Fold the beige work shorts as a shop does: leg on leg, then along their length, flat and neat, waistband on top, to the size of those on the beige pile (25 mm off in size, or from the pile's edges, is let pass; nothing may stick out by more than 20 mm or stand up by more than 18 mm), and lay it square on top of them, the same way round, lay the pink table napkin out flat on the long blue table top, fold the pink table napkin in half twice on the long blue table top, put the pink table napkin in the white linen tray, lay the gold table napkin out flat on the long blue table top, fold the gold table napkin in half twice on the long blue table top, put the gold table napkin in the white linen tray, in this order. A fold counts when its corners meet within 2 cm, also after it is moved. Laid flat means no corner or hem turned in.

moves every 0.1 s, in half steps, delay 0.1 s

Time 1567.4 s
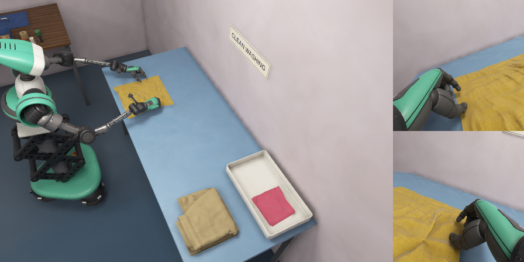C551 R436874617519582554582456537017t517525624i515570625m506543574r490540566l478539559e341852530 L405873682553582480418544462017t515476625i515431626m506457574r490460566l478461560e276831683

R505504490t496495501
R505504492t495495501
R505504492 Lt498506500
R507504490t494496500
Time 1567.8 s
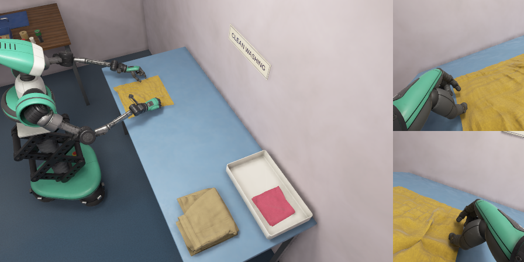C551 R437874616519582554582456537018t518524625i515570625m506543574r490540566l478539559e341852529 L405873682553582480418544462018t515476625i515431626m506457574r490460566l478461560e276831683

R507504490
R507504490t493496500
R505504490t494496500
R505504490
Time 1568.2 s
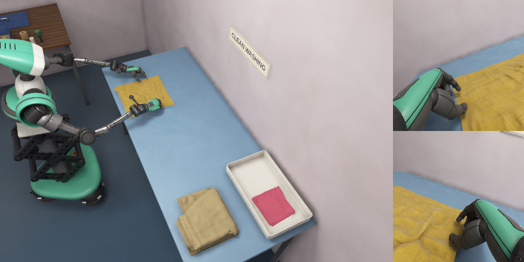C551 R438874614519582554582457537018t516524625i515570625m506543574r490540566l478539559e342851528 L405873682553582480418544462018t515477624i515431626m506457574r490460566l478461560e276831683

R505504492 Lt498505500
R507504492t495496500
R507504492
R505504490t495496499
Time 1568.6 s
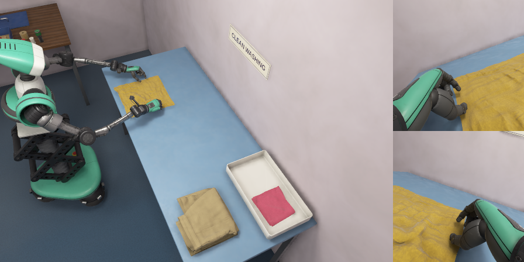C551 R439874612519582554582457537018t515524625i515570625m506543574r490540566l478539559e342851527 L405873682553582480418544462018t515477624i515431626m506457574r490460566l478461560e276831683

R505502490 Lt498504501
R505502492 L500506500
R505502492t497496500
R505504492t498497501 L500506500
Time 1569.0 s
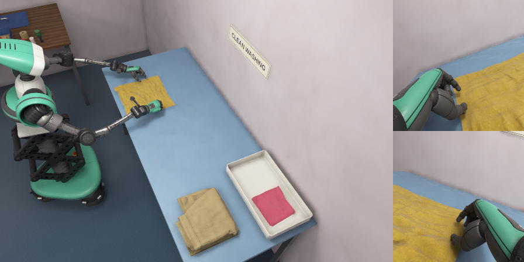C551 R440874610519582554582457537018t513523624i515570625m506543574r490540566l478539559e343851526 L405873682553582480418544462018t515477624i515431626m506457574r490460566l478461560e276831683

Rt499497501
hold
Lt498504501
Rt498498501
R502500500 L500502500t499504501
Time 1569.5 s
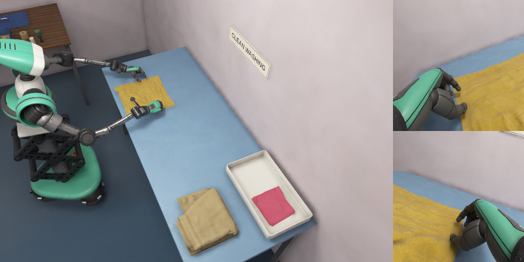C551 R440874609519582554582457537019t514523624i515570625m506543574r490540566l478539559e343850526 L405873682553582480418544462018t515476625i515431626m506457574r490460566l478461560e276831683

R500492500 L498496500
R498480498500498498500t499498500 L496484498t499504500
R490466495500498498500 L490472497
R477458489498500500500t502502499 L478462493498500500500t500498500
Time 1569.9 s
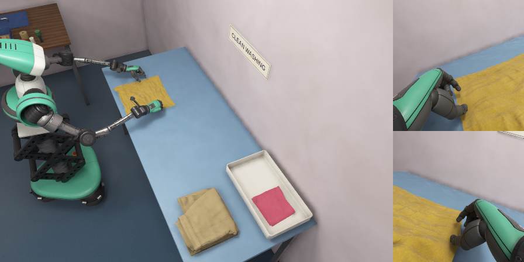C551 R440871609519582554581456538020t513522625i515570625m506543574r490540566l478539559e343850525 L404871681553582480418543463021t514480625i515431626m506457574r490460566l478461560e275831684

R463460482498500502500 L463462488498500502500t501496500
R454466477 L455464485
R450470477500500502500 L451468483500500502500t501498499
R448474475500500504500 L449474483498500502500
